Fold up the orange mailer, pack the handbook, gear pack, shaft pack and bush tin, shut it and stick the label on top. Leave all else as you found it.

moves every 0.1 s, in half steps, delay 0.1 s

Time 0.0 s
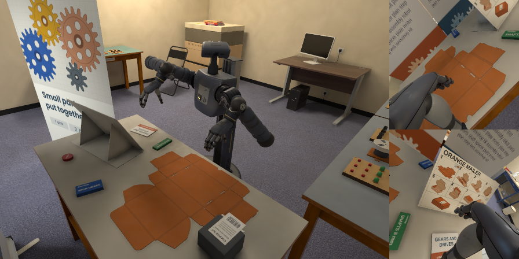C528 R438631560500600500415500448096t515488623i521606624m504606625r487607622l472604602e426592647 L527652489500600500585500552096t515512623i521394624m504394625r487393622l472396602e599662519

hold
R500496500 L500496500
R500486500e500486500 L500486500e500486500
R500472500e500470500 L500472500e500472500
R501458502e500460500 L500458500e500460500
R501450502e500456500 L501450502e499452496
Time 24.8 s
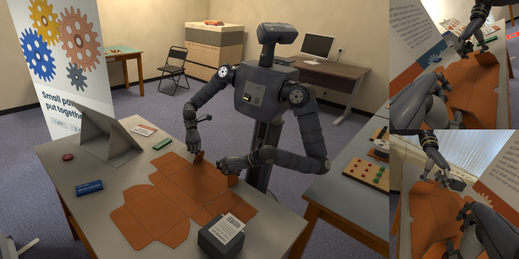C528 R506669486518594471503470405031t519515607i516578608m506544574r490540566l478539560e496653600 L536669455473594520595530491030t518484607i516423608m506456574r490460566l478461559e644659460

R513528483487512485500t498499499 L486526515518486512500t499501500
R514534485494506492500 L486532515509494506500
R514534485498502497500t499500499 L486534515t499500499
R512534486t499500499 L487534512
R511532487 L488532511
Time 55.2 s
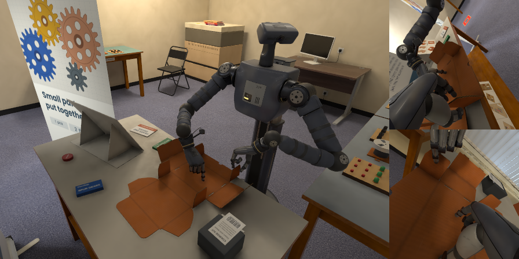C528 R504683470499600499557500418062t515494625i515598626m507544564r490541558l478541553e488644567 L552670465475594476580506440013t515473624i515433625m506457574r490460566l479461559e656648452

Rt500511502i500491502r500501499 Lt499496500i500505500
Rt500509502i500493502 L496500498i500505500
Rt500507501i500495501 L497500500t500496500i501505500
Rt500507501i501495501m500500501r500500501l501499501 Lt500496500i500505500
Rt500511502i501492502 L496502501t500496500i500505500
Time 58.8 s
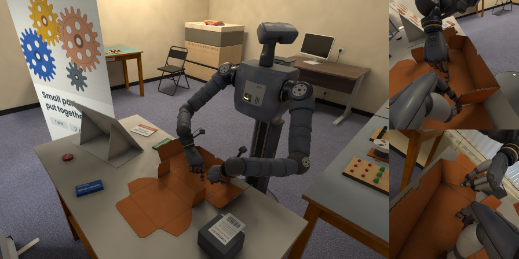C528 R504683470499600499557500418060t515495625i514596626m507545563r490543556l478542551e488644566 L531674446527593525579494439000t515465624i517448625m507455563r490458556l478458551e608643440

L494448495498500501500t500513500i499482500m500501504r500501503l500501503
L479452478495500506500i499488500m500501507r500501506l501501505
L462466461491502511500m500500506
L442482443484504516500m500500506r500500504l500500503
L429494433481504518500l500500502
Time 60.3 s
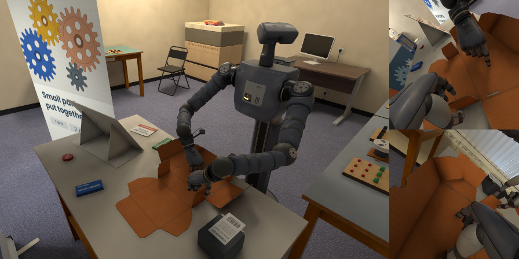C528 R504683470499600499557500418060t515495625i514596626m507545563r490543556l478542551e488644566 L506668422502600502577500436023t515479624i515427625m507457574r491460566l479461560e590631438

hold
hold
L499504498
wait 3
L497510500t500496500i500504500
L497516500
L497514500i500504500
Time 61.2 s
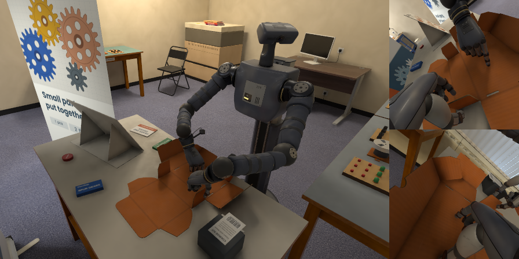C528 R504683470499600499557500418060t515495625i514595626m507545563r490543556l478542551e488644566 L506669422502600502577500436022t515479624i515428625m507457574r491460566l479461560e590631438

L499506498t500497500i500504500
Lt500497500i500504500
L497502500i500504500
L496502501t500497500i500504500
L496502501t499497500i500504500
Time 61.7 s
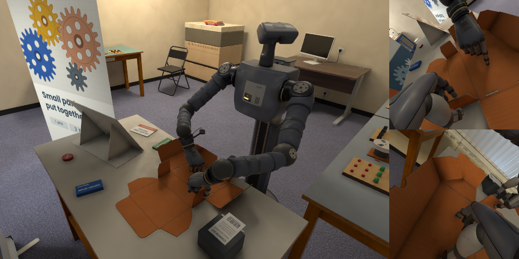C528 R504683470499600499557500418060t515495625i514595626m507545563r490543556l478542551e488644566 L506670422502600502577500436013t516474624i515434625m507457574r491460566l479461560e590632439

L496502501t499497500i500504500
Lt499497500i500504500
L496502501t500497500i500504500
Lt500497500i500504500
L496502501t500497500i500505500
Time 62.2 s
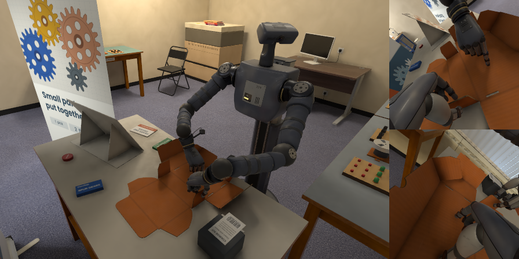C528 R504683470499600499557500418060t515495625i514595626m507545563r490543556l478542551e488644566 L506670423502600502577500436006t515469624i516440625m507457574r491460566l479461560e590632439

L497502500498500501500t500497500i500505500
L506496508490500510500t500496500i501505500
L516492516482500520500i501505500
L520494518481500521500t500496501
L515496514483500517500t500496500
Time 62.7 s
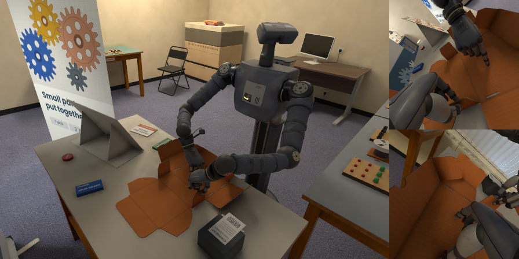C528 R504683470499600499557500418060t515495625i514595627m507545563r490543556l478542551e488644566 L507669425495600495577501436000t515465624i517447626m507457574r491460566l479461560e597636439

L511498512486500515500t500495500
L511500512488500514500t501492497i501510497l500500499
L514500512488500514500t503485494i503518493m500500497r499500497l500500498
L514500512486502515500t504479490i505525488l500500497
L514500512486502515500m500500497r500500497l501500497
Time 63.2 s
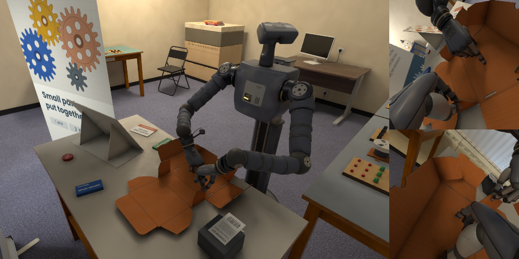C528 R504683470499600499557500418060t515495625i514595627m507545563r490543556l478542551e488644566 L510668428480596481577504436000t514462624i517449625m507457573r490460565l479461559e609643439

L513502515488500514500t504477491m500500497r500500497
L518502519491500511500m500500497l501499497
L524504522495500506500m500500497r500500497
L526508523
L526514526m500500497r500499497l500500498
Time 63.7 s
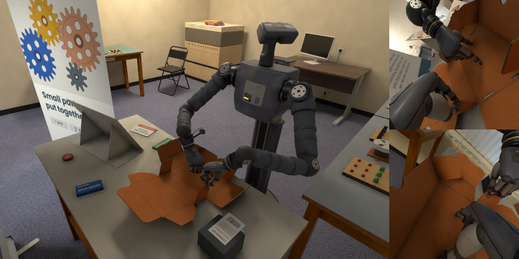C528 R504683470499600499558500418060t515496625i516595627m507545563r490543556l478542551e488644566 L515668432469590471576506436000t514462624i517450625m507456568r490460561l479460555e620647442

L527522527504502495500
L527528527505502494500
L525536524505500494500t506478491m500499497r500499498l500499499
L521540519505500494500
L518542514505500494500
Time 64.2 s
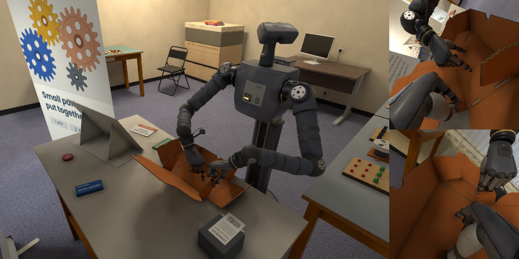C528 R504683470499600499558500418060t515496625i516595627m507545563r490543556l478542551e488644566 L522671438469591472576506436000t513461624i517449625m507456565r490459558l479460552e628649444

R495518504 L513542511505500494500r499499499l500499499
R494488502 L506534505
R493458500503504500500 L501524502
R494458499
Rt500501500 L499516496
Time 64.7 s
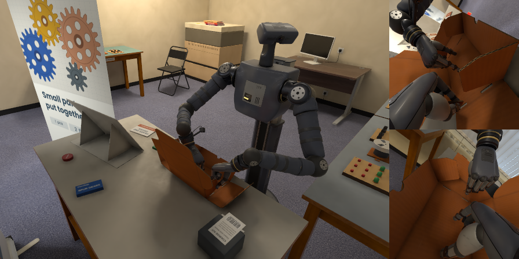C528 R504681470499600500557501418046t515506627i515587628m507545563r490543556l478542551e487643566 L525677442471592474576506436000t513461624i517450625m507455563r490457556l478459551e631650446

Rt500486498i500514497m500499511r500497510l501497509
Rt500491499i500512498l501497508
Rt500498499i500506499m500499506r500499505l501498505 Lt507478490r500499500
Rt500509501i500495501m500500497r500501497l500500498 L499502498500500500500
Rm500500497r500500497l501500497
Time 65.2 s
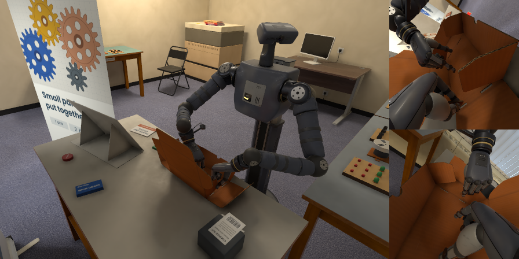C528 R504677471499600501556501417055t515500626i515595627m507544573r490540565l479539558e486642566 L525677442471592474576506436000t513461624i517450625m507455563r490457556l478458551e631650446

Rm500500497r500500497
Rt500502500m500500497r500500497l501501498
Rl500500498
Rt500499500i500501500m500500497r500501497l500500498
Rt500486498i500512497m500500506r500500507l500500502 L502514499502500496500
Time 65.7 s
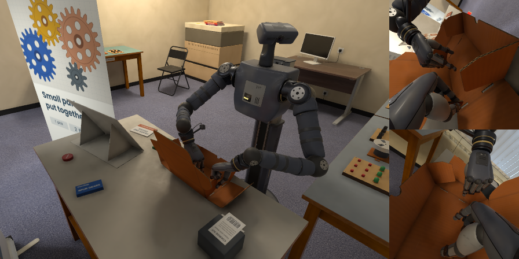C528 R504677470499600501556501417043t515508627i516588628m507544567r490541559l479540554e486642566 L525676442470592473576506436000t514461624i517450625m507455563r490457556l478458551e632650446

R502502499m500499507l500499503 L503522498504500492500
Rm500500506 L503524498
Rm500501503r500500502l500500502 L500520497
Rl500500502
hold
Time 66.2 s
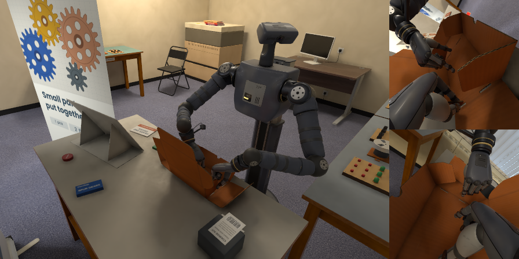C528 R504677471499600500556501417060t515495625i516595627m507543573r490540566l479539557e487642566 L525677442472592474576505436000t513462624i517450625m507455562r490456555l478458551e631650446

Rl500500502
Lt508477491i504522490
hold
R498504497
hold
R498502497
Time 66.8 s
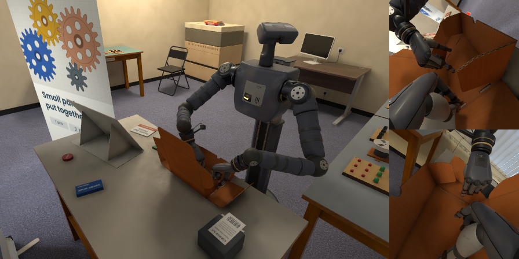C528 R504677470499600500556501417061t515494625i516595627m507544574r490540566l478539559e487642566 L525677442471592474576505436000t513462624i517451625m507455562r490456555l478458551e631650446

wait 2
Rt501500500i500507498
Rt523515501i501513496m499500510r500500502
Rt551543492i504527489m498517538r499503524l500499509 Lt509476490i504521490
Rt556570473i509539477m497565549r495536552l495512534
Rt529584456i509535476m499598523r493589539l485552542
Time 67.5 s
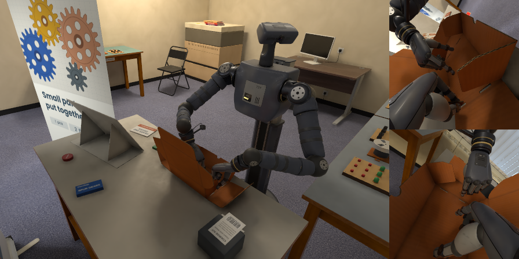C528 R504677470499600500556501417053t540508626i517607623m506544589r490539572l478538561e487642566 L525677442471592474576505436000t513462624i517451625m507455562r490456555l478458551e631650446

Rt492572456i507520483m500591489r494595510l480580517
Rr497569481l484568495
Rt487516490i502504496l495534485
Rt492505498m500505495r499509491l501510491
Ri500501499r500503496l501505495 L499518496
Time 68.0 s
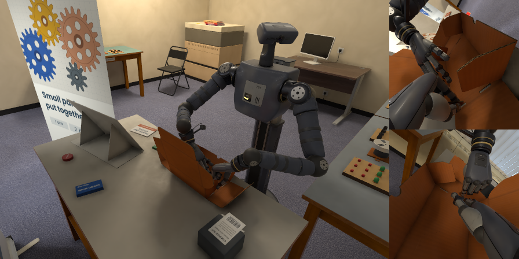C528 R504677470499600500556501417029t560602575i526639602m504651604r483642601l459618591e487642566 L525677442471592474576505436000t514462624i517451625m507455562r490456555l478458551e631650446

Rt496502499i500501499r500500499 L500524497
Ri500501499r500499500l500502498 L503528498
Rr500499500l500501499 L504532499
R498504497502498499500i500502497r500504495l500501498 L503534498
Ri500501499l500501498 L503534498t505477491i505523489
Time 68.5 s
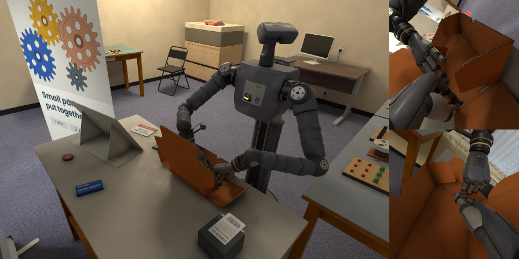C528 R504677470499600500556501417029t556604574i527642600m504653602r483639604l460622586e487642566 L526678443470592473576506435000t513462624i517451625m507455562r490456555l478458551e632651446

R498502497l500501498 L502532496
Ri500500499l500501499
Ri500501499
Ri500501498l500502498
Rl500502498
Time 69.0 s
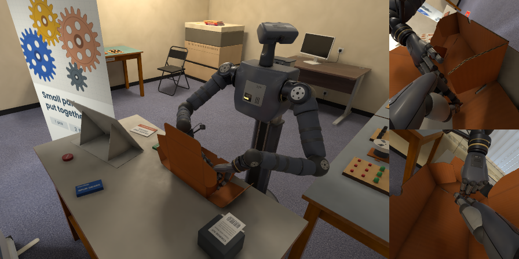C528 R504677471499600501557501418029t556604574i527642599m504653602r483642602l460623586e487642565 L526679443470591472576505435000t511463624i517452625m507455562r490457554l478458551e633651447

R496498498i500500499
R497480502i500499500
R493468517499498498500i500499500
R487478551498494497500i500503496
R480494586496492498500l500499500
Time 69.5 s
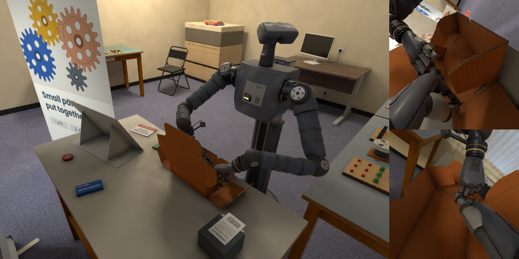C528 R504673472499600500557501418027t556604574i526639603m504653602r483642602l460624584e485641567 L526679443470591472576505435000t511463624i517452625m507455562r490457554l478458551e633651447

R478504602496490498500
R477510605496488495500l500499501
R479516601496488495500
R482520587498490497500
R487528554
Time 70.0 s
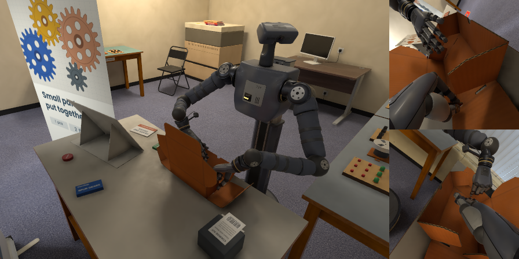C528 R499673499502600495565496424028t556604574i526640601m504653602r483642602l460623585e483640594 L526679443470591472576505435000t511463624i517452625m507455562r490457554l478458551e633651447

R491534521502496499500
R493534500502498499500
R490528490
R485520479
R479514471
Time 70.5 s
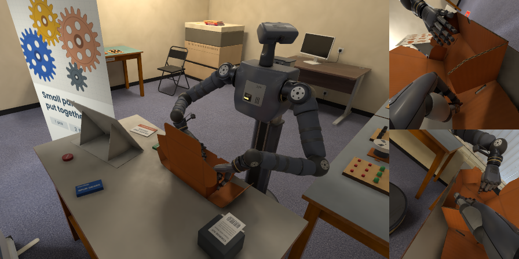C528 R497680506503600495567495426028t556604574i526640601m504653602r483642602l460623585e484640602 L526679443470591472576505435000t511463624i517452624m507455562r490457554l478458551e633651447

R478514469505502496500t499500500
R479518468508504494500
R481522467510504493500
R485526472512504489500t499500501
R489530478518504484500t497501502
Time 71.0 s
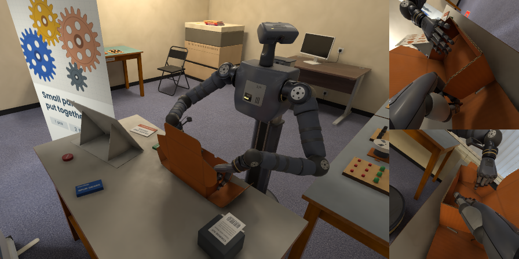C528 R493682499507600498566494425028t556604573i526640601m504653602r483642602l460623585e484642592 L526679443470591472576505435000t510463624i517452624m507455562r490457554l478458551e633651447

R496532484522504482500
R499534488522504482500t498500502
R504534492518504484500
R507528493511502492500t500499501
R507526493t500499501
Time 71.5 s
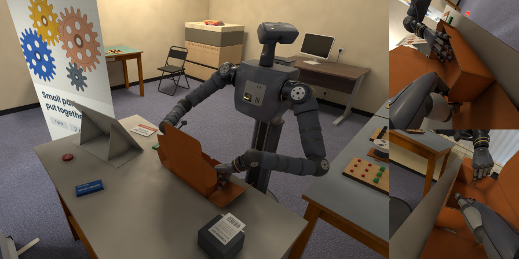C528 R493685495523596512562495422028t555604575i526640601m504653602r483642602l460623585e484642581 L526679443470591472576505435000t510463624i517452624m507455562r490457554l478458551e633651447

Rt499500501
hold
R498524501508500497500
hold
Rt498501500
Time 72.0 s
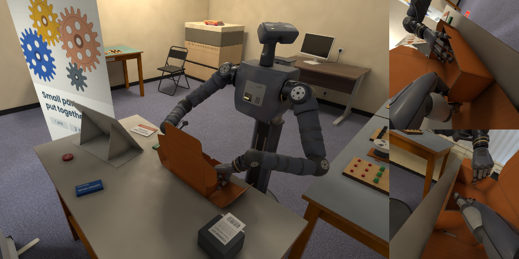C528 R495685494523597512561495421029t558603575i526640601m504653602r483642602l460623585e484643581 L527679443470591472576505435000t510463624i517452624m507455562r490457554l478458551e633651447

Rm500492508r500502498
Rr501499502
Rm500492508r501498502
Rm500491507r501496504
Rr501495505
